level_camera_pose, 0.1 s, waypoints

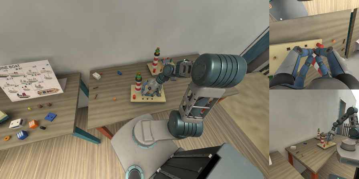R 81 614 414, -49 87 1, -62 -36 70, 15, tips 0 -16 157, 19 0 160, 0 18 160, -16 0 157. Base. Head -35 54. Camera 754, 0 81 58, 100 0 0
R520653353451587501438464570015t500500500i500500500m500500500r500500500 B500500500 E500500

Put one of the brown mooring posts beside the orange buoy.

R523662354449586501439463570001i494500498m500493497r499500500 E501500
